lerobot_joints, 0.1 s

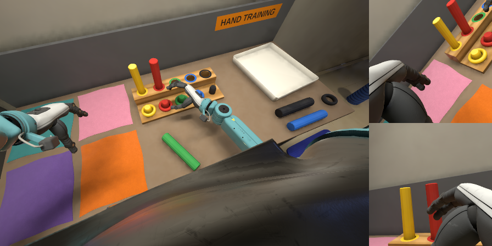R joints 1 16 -10 94 -70 23 132, 494 -123 928, 42 82 -40, 83 -16 54, 68, tips 15 5 124, 22 88 126, 4 88 125. L joints 38 51 -36 139 42 -91 46, 398 197 1032, 0 0 -100, -97 26 0, 96, tips 15 12 123, 21 -106 124, 4 -106 125. Torso joints 371. Base. Head -22 61. Camera 108 -25 1409, 45 -18 -87, -38 -93 0
{"right_j1.pos": 0.8, "right_j2.pos": 15.6, "right_j3.pos": -9.8, "right_j4.pos": 94.4, "right_j5.pos": -69.6, "right_j6.pos": 23.0, "right_j7.pos": 131.9, "right_grip.pos": 71, "right_thumb_x.pos": 15.3, "right_thumb_y.pos": 5.0, "right_thumb_z.pos": 124.4, "right_index_x.pos": 21.6, "right_index_y.pos": 88.3, "right_index_z.pos": 125.8, "right_middle_x.pos": 4.3, "right_middle_y.pos": 88.4, "right_middle_z.pos": 125.3, "left_j1.pos": 38.1, "left_j2.pos": 51.1, "left_j3.pos": -36.2, "left_j4.pos": 139.3, "left_j5.pos": 42.3, "left_j6.pos": -91.1, "left_j7.pos": 45.6, "left_grip.pos": 100, "left_thumb_x.pos": 15.2, "left_thumb_y.pos": 11.9, "left_thumb_z.pos": 123.1, "left_index_x.pos": 21.2, "left_index_y.pos": -105.6, "left_index_z.pos": 124.2, "left_middle_x.pos": 4.1, "left_middle_y.pos": -106.2, "left_middle_z.pos": 125.3, "t1.pos": 370.6, "forward.pos": 0.0, "left.pos": 0.0, "turn_left.pos": 0.0, "pan.pos": -22.2, "tilt.pos": 60.9}

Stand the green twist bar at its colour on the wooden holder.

{"right_j1.pos": 1.0, "right_j2.pos": 19.1, "right_j3.pos": -10.8, "right_j4.pos": 95.1, "right_j5.pos": -70.1, "right_j6.pos": 28.1, "right_j7.pos": 128.9, "right_grip.pos": 71, "right_thumb_x.pos": 15.4, "right_thumb_y.pos": 5.4, "right_thumb_z.pos": 124.4, "right_index_x.pos": 21.5, "right_index_y.pos": 88.9, "right_index_z.pos": 125.8, "right_middle_x.pos": 4.4, "right_middle_y.pos": 88.7, "right_middle_z.pos": 125.4, "left_j1.pos": 38.1, "left_j2.pos": 51.1, "left_j3.pos": -36.2, "left_j4.pos": 139.3, "left_j5.pos": 42.3, "left_j6.pos": -91.1, "left_j7.pos": 45.6, "left_grip.pos": 100, "left_thumb_x.pos": 15.1, "left_thumb_y.pos": 11.9, "left_thumb_z.pos": 123.1, "left_index_x.pos": 21.2, "left_index_y.pos": -105.6, "left_index_z.pos": 124.3, "left_middle_x.pos": 4.1, "left_middle_y.pos": -106.1, "left_middle_z.pos": 125.3, "t1.pos": 370.6, "forward.pos": 0.0, "left.pos": 0.0, "turn_left.pos": 0.0, "pan.pos": -22.2, "tilt.pos": 60.9}
